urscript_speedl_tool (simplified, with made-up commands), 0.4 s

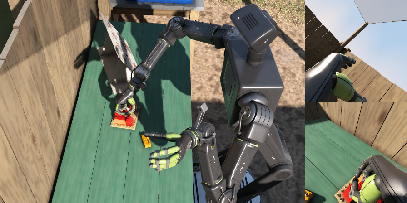R -109 1427 1194, 10 93 -36, -96 0 -28, 4, tips 18 33 107, 18 59 109, 7 44 67, -10 42 59, -22 40 54. L 8 890 630, -98 -16 -11, -16 35 92, 96, tips 15 12 123, 21 -106 124, 4 -106 125, -13 -107 122, -28 -104 102. Base. Camera 1512, 1 74 67, 100 -2 0

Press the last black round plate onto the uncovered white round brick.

right: speedl(in_tool([-0.077, -0.022, 0.011, 0.04, 0.00, -0.11]), a=5)
right: rq_move(255)
right: set_thumb([0.000, 0.000, 0.000])
right: set_index([0.000, 0.000, 0.000])
right: set_middle([0.000, 0.000, 0.000])
right: set_ring([0.000, 0.000, 0.000])
right: set_little([0.000, 0.000, 0.000])
left: speedl(in_tool([0.001, 0.001, 0.000, 0.00, 0.00, 0.00]), a=5)
left: rq_move(0)
left: set_thumb([0.000, 0.000, 0.000])
left: set_index([0.000, 0.000, 0.000])
left: set_middle([0.000, 0.000, 0.000])
left: set_ring([0.000, 0.000, 0.000])
left: set_little([0.000, 0.000, 0.000])
set_base([0.000, 0.000, 0.000])
